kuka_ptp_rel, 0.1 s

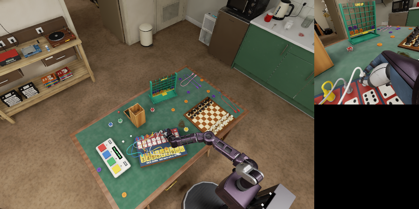R joints 83 5 -103 60 30 -71 159, 707 3 77, 68 30 -67, 41 -91 1, 1, tips 13 29 105, 14 49 107, 6 38 55, -9 36 48, -18 34 44. Torso joints 545. Base. Camera 201 506 1472, 44 -39 -81, -66 -75 0

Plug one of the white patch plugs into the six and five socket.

PTP_REL {A1 -0.15, A2 -0.04, A3 -0.01, A4 -0.12, A5 -0.12, A6 0.08, A7 0.06}
GRIP(0.0)
